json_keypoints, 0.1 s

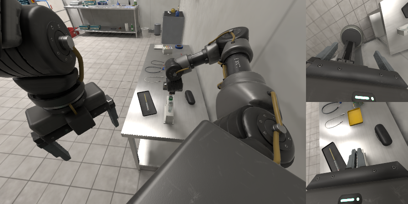R 475 -585 1019, 43 -56 -71, -79 -61 0, 5. L 313 -55 1266, 0 0 -100, 0 -100 0, 110. Camera 109 -57 1526, 51 -49 -71, -70 -72 0
{"right": {"points": [423.5, -518.2, 1103.9, 484.9, -577.9, 1019.0, 465.4, -592.8, 1018.9]}, "left": {"points": [312.7, -54.8, 1385.6, 312.6, -119.6, 1265.5, 312.5, 10.4, 1265.7]}}

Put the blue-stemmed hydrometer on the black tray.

{"right": {"points": [423.8, -518.4, 1136.6, 484.9, -578.3, 1051.7, 465.7, -593.0, 1051.6]}, "left": {"points": [312.2, -54.4, 1385.9, 312.1, -119.3, 1265.9, 312.1, 10.7, 1265.9]}}
